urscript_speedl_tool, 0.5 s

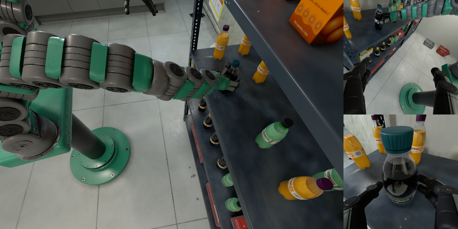R 251 549 514, 64 50 57, 67 0 -75, 72, tips 0 -47 146, 12 43 147, -12 43 147. L -149 398 804, 33 58 -75, -76 -30 -57, 126, tips 0 75 145, 12 -74 147, -12 -74 147. Camera 1486, -1 86 51, 100 2 0

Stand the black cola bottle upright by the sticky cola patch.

speedl(in_tool([0.001, 0.000, 0.002, 0.00, 0.00, 0.00]), a=5) # right
rq_move(143) # right
set_thumb([0.000, 0.009, 0.000]) # right
set_index([0.000, -0.016, 0.000]) # right
set_middle([0.000, -0.004, 0.000]) # right
speedl(in_tool([0.000, 0.000, 0.000, 0.00, 0.00, 0.00]), a=5) # left
rq_move(0) # left
set_thumb([0.000, 0.000, 0.000]) # left
set_index([0.000, 0.000, 0.000]) # left
set_middle([0.000, 0.000, 0.000]) # left
